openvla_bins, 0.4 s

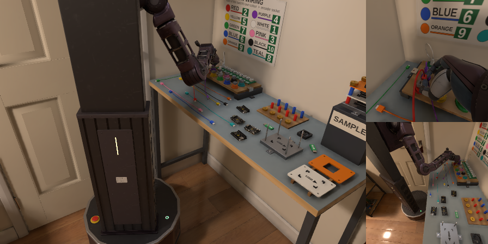R 139 -328 1554, -29 38 88, 84 -34 43, 2, tips 16 29 90, 15 50 92, 6 38 52, -9 36 47, -18 36 43. Base. Camera 1446, 1 -85 -53

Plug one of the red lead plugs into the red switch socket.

134 135 137 128 128 132 0 126 122 134 126 134 134 128 128 128 128 129 127 128 128 128 128 128 128
